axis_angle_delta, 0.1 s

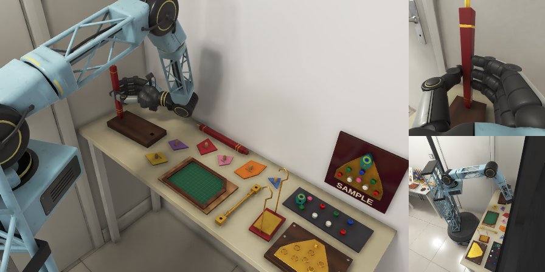R 753 71 912, 11 99 -1, 99 -11 0, 13, tips 0 -39 180, 30 -3 168, 0 -3 169, -30 -3 169. Camera -355 -544 1635, 77 19 -61, 25 -97 1

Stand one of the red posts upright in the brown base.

position: -0.1 0.0 -0.4; gripper: 0.0; thumb: 0.0 1.8 -0.3; index: 0.0 -1.0 -0.6; middle: 0.0 -1.0 -0.6; ring: 0.0 -1.0 -0.6
